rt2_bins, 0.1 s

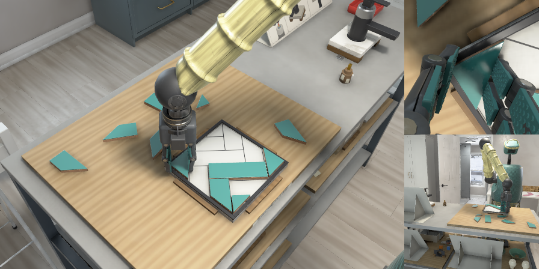R 687 -5 916, 0 0 -100, -69 -72 0, 40. Base. Camera 244 398 1675, 45 -49 -74, -72 -69 2

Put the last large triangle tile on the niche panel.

0 128 128 128 128 128 128 185 128 128 128
